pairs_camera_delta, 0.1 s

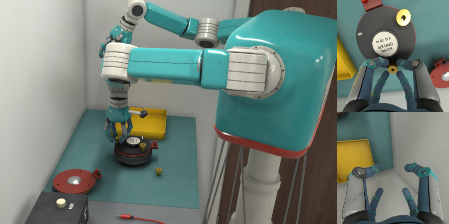R -214 -210 1543, -47 75 46, -53 -66 54, 70, tips 0 -42 124, 41 0 123, 0 42 123, -42 0 123. L -173 88 1422, -6 89 44, 53 40 -74, 28, tips 0 20 123, 21 0 123, 0 -21 123, -21 0 123. Base. Camera 801, 7 -90 -44

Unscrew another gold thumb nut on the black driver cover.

R: position x=+0 y=+0 z=+0 grip=-1 index index_x=+0 index_y=+0 index_z=-1 middle middle_x=+0 middle_y=+0 middle_z=-1 ring ring_x=+0 ring_y=+0 ring_z=-1 | L: position x=+0 y=+0 z=+0 rotation rx=-0.3 ry=+2.1 rz=+1.1 grip=-7 thumb thumb_x=+0 thumb_y=-4 thumb_z=+0 index index_x=-4 index_y=+0 index_z=+0 middle middle_x=+0 middle_y=+5 middle_z=+0 ring ring_x=+5 ring_y=+0 ring_z=+0 | base forward=+0 left=+0 turn_left=+0.0
